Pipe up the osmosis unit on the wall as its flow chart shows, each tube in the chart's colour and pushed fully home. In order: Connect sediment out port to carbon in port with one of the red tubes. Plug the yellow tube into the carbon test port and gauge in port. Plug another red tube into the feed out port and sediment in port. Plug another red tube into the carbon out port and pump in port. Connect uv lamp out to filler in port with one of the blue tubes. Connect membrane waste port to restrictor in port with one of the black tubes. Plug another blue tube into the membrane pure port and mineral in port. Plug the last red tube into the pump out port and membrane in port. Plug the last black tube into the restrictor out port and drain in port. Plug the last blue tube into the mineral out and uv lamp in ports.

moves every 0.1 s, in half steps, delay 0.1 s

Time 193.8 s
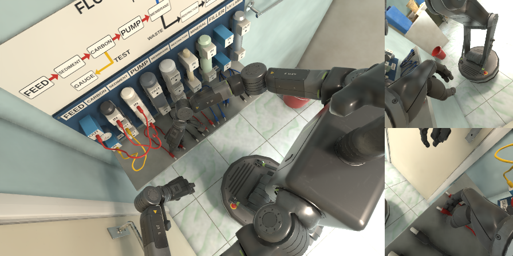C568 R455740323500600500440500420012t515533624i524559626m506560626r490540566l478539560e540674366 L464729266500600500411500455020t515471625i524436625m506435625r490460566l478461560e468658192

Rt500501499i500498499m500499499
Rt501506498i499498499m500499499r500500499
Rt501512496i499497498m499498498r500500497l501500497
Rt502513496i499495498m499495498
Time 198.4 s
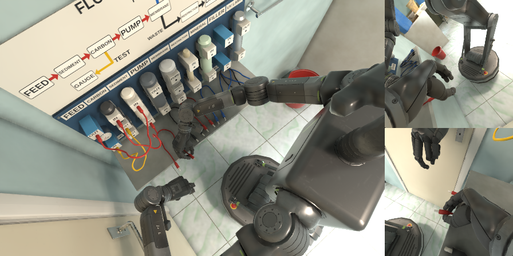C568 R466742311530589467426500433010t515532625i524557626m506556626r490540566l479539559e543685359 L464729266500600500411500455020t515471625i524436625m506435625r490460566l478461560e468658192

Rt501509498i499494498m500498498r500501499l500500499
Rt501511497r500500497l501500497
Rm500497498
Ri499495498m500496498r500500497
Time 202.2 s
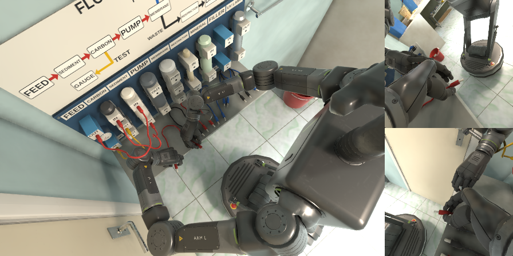C568 R477734321530589467426500433007t515533624i524554626m506556625r490543556l478542551e553683375 L449740300500600500405500470020t515471625i524436625m506435625r490460566l478461560e459675231

Li500505500m500506500
Lt500494500i500507500m500506500
Lt500499499m500501499
Lt500493498i500503499m500502499r500500499l500500499
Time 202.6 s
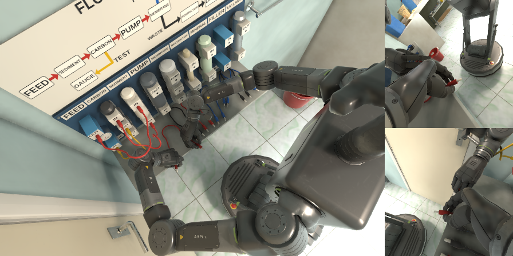C568 R477735321530589467426500433007t515533624i524554626m506556625r490543556l478542551e553683375 L449742300500600500405500470010t515466626i524441626m506440626r490460566l478461560e460675231

Lt501488496i499503498m500504498r500500497l501500498
Lt502485495i499504497m500506497l501500497
Li499506498r500500497
L503488499i499507498m499507497r500500497l501500497
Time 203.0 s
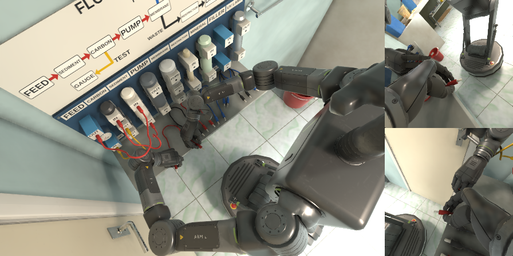C568 R477735321530589467426500433007t515533624i524554626m506556625r490543556l478542551e553683375 L449742300500600500405500470009t515464624i524440626m507440625r490460564l479461558e460675231

Rt503512497i498492497 L502480497500498500500t501488496r500500497
L498472492500492500500r500500497l501500498
L496476483500486500500r500500497l500500498
L492488479500482500500
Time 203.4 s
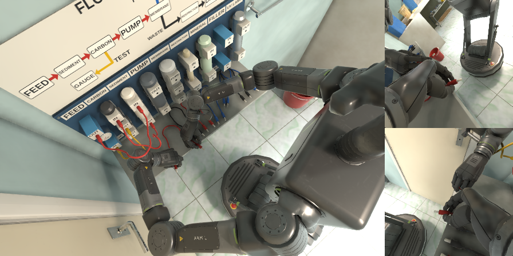C568 R477735321530589467426500433007t515533624i524555626m506556625r490543556l478542551e553683375 L449739299500600500405500467008t515464624i524441626m506440625r490460560l480461555e459673228

L492502476500482500500r500499497l500499498
L494510480500484500500
L497512486500488500500t501491497i499505498m500505498
L500508493t500497499i500502499m500502499r500500501l500501501
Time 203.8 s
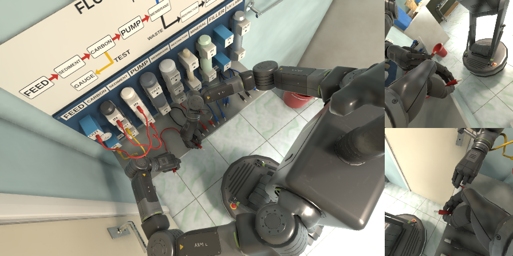C568 R477734321530589467426500433007t515533624i524555626m506556625r490543556l478542551e553683375 L447739295500600500409500458008t515464624i524441626m506440625r491459558l479460553e460673223

Lt500501500i500499500m500499500r500501501
Lt500501500i500498500m500498500r500501501
Lt500501500i500498500m500498500
Lt500502500i500497500m500498500
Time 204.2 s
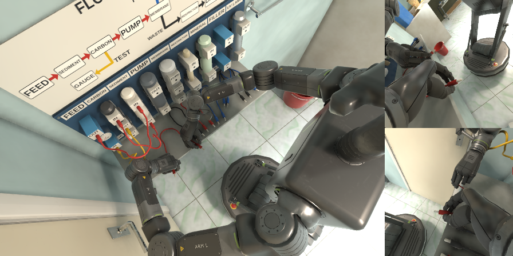C568 R477735321530589467426500433007t515533624i524555626m506556625r490543556l478542551e553683375 L447741294500600500411500455012t515466625i525439626m506438626r491460559l479461553e460674222

Lt500506500i500494500m500495500r500500501l500500501
Lr500500503l500500502
Li499497500m500498500
Ll500499503
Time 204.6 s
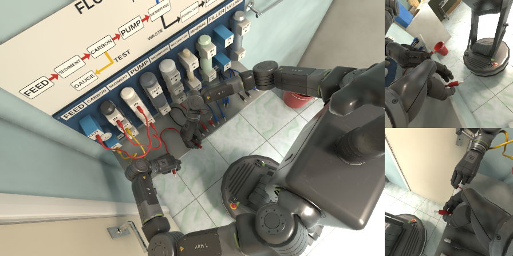C568 R477735321530589467426500433007t515533624i524555626m506556625r490543556l478542551e553683375 L447741294500600500410500455023t515471625i524434626m506433626r491460560l478461555e460674222

Lr500500502l500500503
Ll500500504
Rt501512496m500496498 L502498501498500499500r500500502l500500502
L501500503488500493500r499500502l501500502
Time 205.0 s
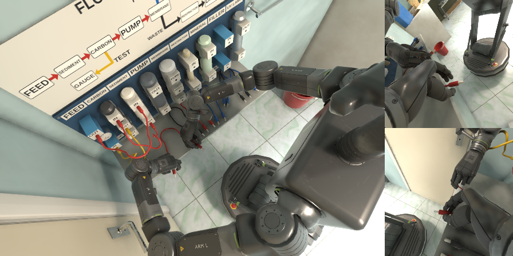C568 R477735321530589467426500433007t515533624i524555626m506556625r490543556l478542551e553683375 L447741294500600500410500455023t515472625i524433626m506434625r491460563l478461559e460674222

L499502509476498485500
L498504515460500477500r500500502
L494506517449500475500
L495506516450502478500r500499501
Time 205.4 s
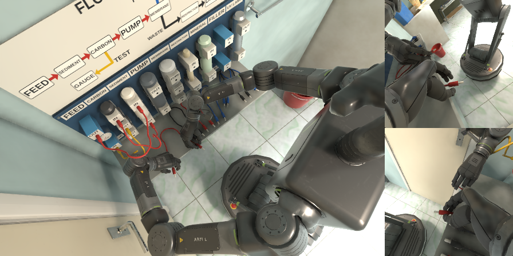C568 R477734321530589467426500433007t514533624i524554626m506556625r490543556l478542551e553683375 L447742294511598482411502455023t515472625i524433626m506434625r490461565l479461560e459674239

L498504511460500485500
L501500506476500492500
hold
hold
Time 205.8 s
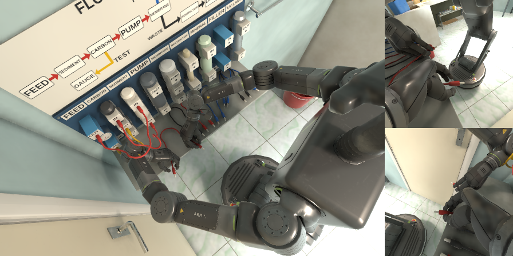C568 R477735321530589467426500433007t514533624i524554626m506556625r490543556l478542551e553683375 L446742296520590461411500455023t515472625i524433626m506434625r490460566l479461560e460674253

hold
hold
hold
hold
hold
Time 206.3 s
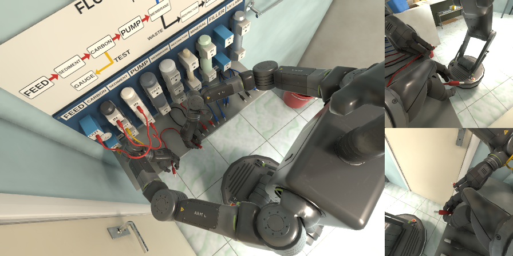C568 R477734321530589467426500433007t514533624i524554626m506556625r490543556l478542551e553683375 L446742296519590460411499455023t515472625i524433626m506434625r490460566l479461560e460674253

L506498499501510498500
L506500499503520499500
L507500500504528500500
L507500500503526502500
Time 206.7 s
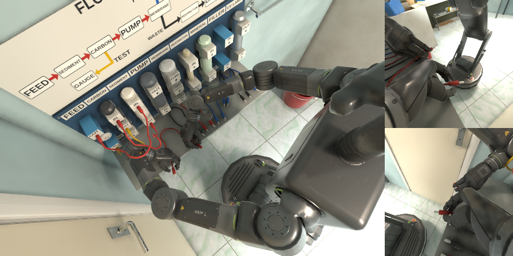C568 R477734321530589467426500433007t514533624i524554626m506556625r490543556l478542551e553683375 L446743295516590460407500464023t515472625i524433626m506434625r490460566l479461560e461674255

L506498499503518502500
hold
Rt503511497 L503496499
Lt500497500i500503500m500503500
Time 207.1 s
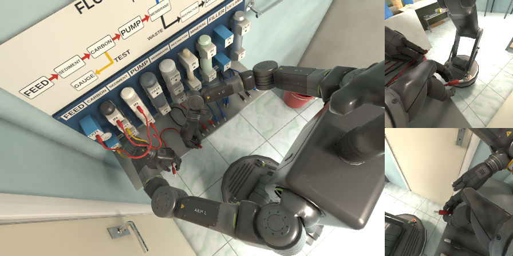C568 R477735321530589467426500433007t514533624i524554626m506556625r490543556l478542551e553683375 L446743295512591461404500472023t515472625i524433626m506434625r490460566l479461560e461674255

Lt500494500i500506500m500505500
Lm500505500
Lt500495500i500506500m500506500
Lt500495500i500506500m500506500
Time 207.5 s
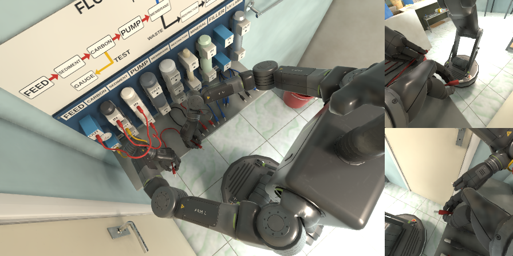C568 R477735321530589467426500433007t515533624i524555626m506556625r490543556l478542551e553683375 L446743295512591460404500472011t515466625i524439626m506440626r490460566l479461560e460674255

Lt500495500i500506500m500506500
Lt501498499i500502499m500501499
Lt501493497i499503498m500502498r500500499l500500499
Lt502488496i499504498m500504497r500500497l500500497
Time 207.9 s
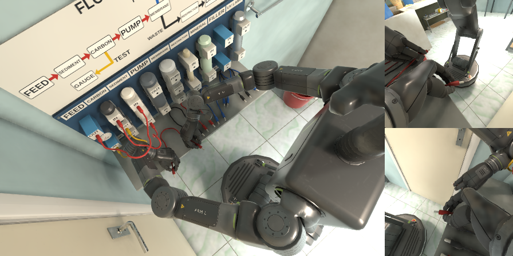C568 R477735321530589467426500433007t515533624i524555626m506556625r490543556l478542551e553683375 L446743295512591461404500472009t515466625i524442626m506442626r490460566l479461560e460674255

Lt502487496i499505498m500506497
Li499506498r500500497l501500497
Lr500500497l501499497
hold
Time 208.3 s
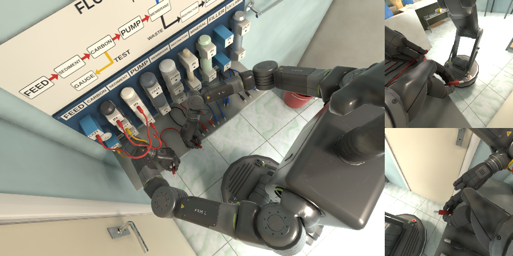C568 R477735321530589467426500433007t515533624i524555626m506556625r490543556l478542551e553683375 L447743295512591460404500472007t515464624i524442625m507442625r490460562l479461556e460674255

Lr500500497l500500498
Ll500500498
Lr500499497l500500498
hold
Ll500499498
R506496499t502516495i498489496m500494498 L505496496t502484495i498508498m499507497r499499499
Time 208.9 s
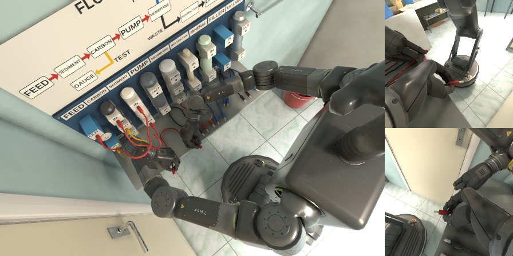C568 R477735321530589467426500433007t515533624i524555626m506556625r490543556l478542551e553683375 L447743295512591460404500472007t515464624i524442625m507442625r490459557l479460552e460674255

R509492494t502517494i498489495 L510494492t502483494i498508497m499508496
R514488485i497488495m500493497 L515490483502500501500t502483494i498509497r500499499l500499499
R520484475501498503500t502518494i498491496m500491495 L523484474506502501500t502483494r500499499
R526478469503494507500 L531478462517508503500
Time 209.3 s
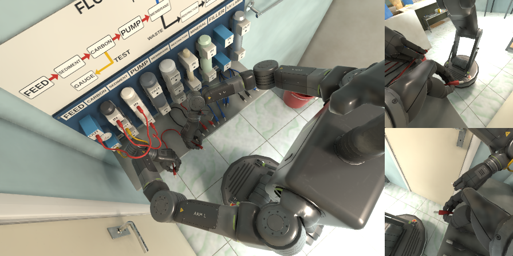C568 R478733319530590467426500432006t514533624i524554625m506556626r490543556l478542551e554683376 L449742293511592462404500472006t515464624i524442626m506442625r490458556l478458551e459674249

R529474464508490514500 L536472454532514506500
R529468464516482524500 L539468449550524510500
R528466463524470536500 L538464443566532515500
R524466470532460546500 L535464444577542524500
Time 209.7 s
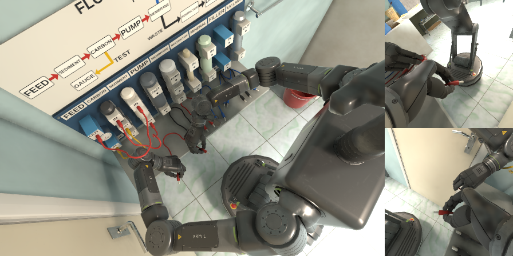C568 R483728312520596479435497424006t514533624i525553625m507556625r490543556l478542551e556681379 L455737284501599489401499486006t515464624i524442626m506442625r490458556l478458551e459671223

R519470477540450553500 L529466445585546534500
R511470486548442559500 L526466450589550546500
R503474495557434559500 L520468456589552558500
R499476502563428558500 L514466462579552570500
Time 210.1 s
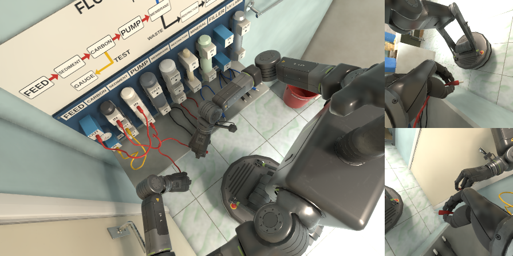C568 R484723310485598510467505406006t514533624i525553625m507556625r490543556l478542551e553675382 L458730277479586546405472510006t515464624i524442626m506443625r490458556l478458551e469659191

R497478505568424557500 L509466463567550582500
R496478507571420552500e463436498 L505460470553548589500
R496478510576418548500e458428492 L496458476538548594500
R494476513579418540500e456424487 L486454489523552592500
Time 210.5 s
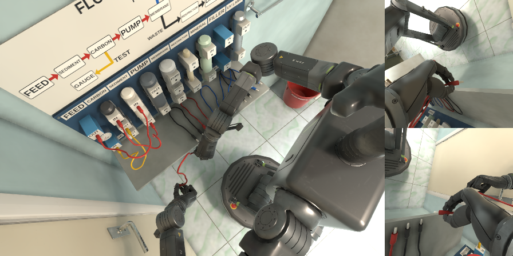C568 R481718312441574532508545411006t514533624i525553625m507556625r490543556l478542551e547663382 L458722272463545581441421517006t515464624i524442626m506443625r490458556l478458551e480640176

R494478513579420533500e458426481 L476454501511556587500
R490476515577424524500e460424477 L460456520501558578500
R485478521574428518500e464424475 L440458540494562570500
R475478532568436512500e472424480 L418464567490562557500
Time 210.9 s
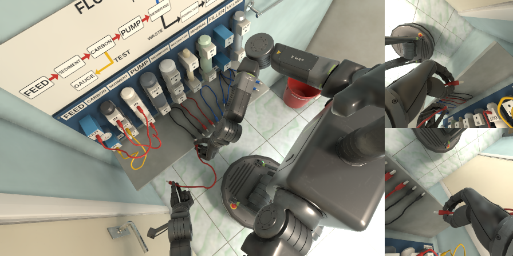C568 R478713314414545525531584457006t514533624i525553625m507556625r490543556l478542551e540649378 L452713275479526594498403526006t515464624i524442626m506442625r490458556l478458551e482636174

R466480547560446507500 L404470589490560543500
R457484561549456505500 L401476606489554529500
R449488570537468502500 L401480613492544514500e432604594
R446492575523480500500 L408488613493532503500e431586610
